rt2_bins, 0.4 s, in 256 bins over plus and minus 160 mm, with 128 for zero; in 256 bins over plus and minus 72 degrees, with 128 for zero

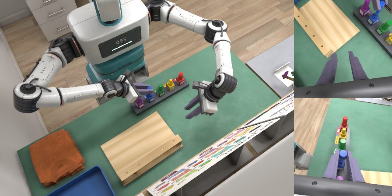R 308 37 148, 0 74 -68, 100 0 -1, 20. L 527 112 196, -20 -36 -91, -87 49 0, 33. Base. Camera 836 -251 1178, -42 22 -88, 51 86 -3

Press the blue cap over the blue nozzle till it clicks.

0 127 130 127 129 128 129 254 128 128 128 128 128 128 190 128 128 128
